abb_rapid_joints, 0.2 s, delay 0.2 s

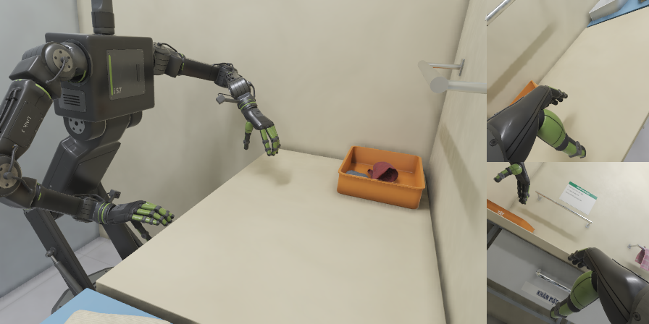R joints 16 49 -99 104 -85 -81 132, 320 -159 765, 77 21 -60, 61 2 79, 96, tips 15 -11 123, 22 105 124, 4 104 126, -13 103 122, -28 101 104. L joints 66 60 -77 119 48 -55 42, 480 181 937, 9 -4 -99, -90 42 -10, 96, tips 15 12 123, 21 -106 124, 4 -106 125, -12 -105 122, -27 -102 104. Torso joints 440. Base. Camera 859 -877 1293, -35 87 -34, 92 39 5
T_ROB_R: MoveAbsJ [16.2,48.7,-98.9,104.3,-84.8,-80.9,132.4], vmax, fine, tool0;
T_ROB_R: g_MoveTo 96.0;
T_ROB_R: Set_thumb [14.9,-10.7,123.1];
T_ROB_R: Set_index [21.5,105.3,124.1];
T_ROB_R: Set_middle [3.9,103.8,125.6];
T_ROB_R: Set_ring [-12.8,102.6,122.0];
T_ROB_R: Set_little [-28.0,101.3,103.9];
T_ROB_L: MoveAbsJ [65.8,60.0,-76.7,119.5,48.4,-54.6,42.4], vmax, fine, tool0;
T_ROB_L: g_MoveTo 96.0;
T_ROB_L: Set_thumb [14.8,11.6,122.6];
T_ROB_L: Set_index [21.3,-106.0,124.1];
T_ROB_L: Set_middle [3.8,-106.3,125.2];
T_ROB_L: Set_ring [-12.4,-104.8,122.0];
T_ROB_L: Set_little [-27.3,-102.0,103.5];
Set_torso [440.0];
Set_base [0.0,0.0,0.0];

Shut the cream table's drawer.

T_ROB_R: MoveAbsJ [14.3,54.6,-98.9,114.9,-81.5,-81.4,126.1], vmax, fine, tool0;
T_ROB_R: Set_thumb [14.9,-12.1,122.7];
T_ROB_R: Set_index [21.5,106.1,123.9];
T_ROB_R: Set_middle [3.9,105.9,125.2];
T_ROB_R: Set_ring [-12.7,107.2,121.8];
T_ROB_R: Set_little [-28.1,103.6,102.7];
T_ROB_L: MoveAbsJ [64.0,63.1,-75.9,123.5,44.7,-53.9,46.1], vmax, fine, tool0;
T_ROB_L: Set_thumb [14.8,12.0,122.5];
T_ROB_L: Set_index [21.2,-106.1,124.3];
T_ROB_L: Set_middle [3.9,-106.6,125.1];
T_ROB_L: Set_ring [-12.3,-106.1,121.9];
T_ROB_L: Set_little [-27.8,-104.6,101.9];
